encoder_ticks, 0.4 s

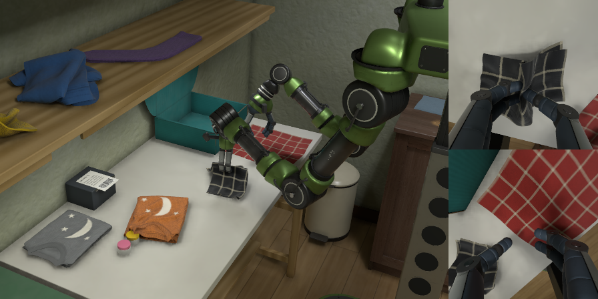R joints 6 13 111 30 -96 140, 557 -212 102, 0 0 -100, -70 -71 0, 36, tips 0 -27 145, 12 26 147, -12 26 147. L joints -18 21 92 32 -89 130, 578 1 59, 0 0 -100, 27 -96 0, 0, tips 0 8 141, 12 -9 144, -12 -9 144. Torso joints 557. Base. Camera -133 1438 1040, 39 -78 -49, -89 -46 3
2112,2201,3313,2393,956,3639,36,0,-27,145,12,26,147,-12,26,147,1846,2289,3097,2416,1036,3523,0,0,8,141,12,-9,144,-12,-9,144,557,0,0,2048

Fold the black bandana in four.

2112,2201,3313,2393,956,3640,36,0,-27,146,12,26,147,-12,26,147,1849,2313,3146,2450,998,3565,0,0,-6,134,12,3,139,-12,3,139,557,0,0,2048
